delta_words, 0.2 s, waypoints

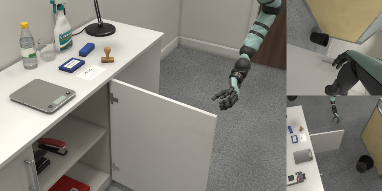R 369 959 1439, -85 44 -30, 33 -1 -94, 59, tips 15 9 125, 24 84 126, 5 84 125, -14 84 121, -36 84 109. Base. Camera 1575, 1 54 84, 100 -2 0

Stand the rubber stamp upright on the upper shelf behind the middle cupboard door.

R left 32 up 13 away 2 tipaway 1 cw 5 tipleft 1 close 1t500501500i500500500m500500500r500500500l500500500 B500500500
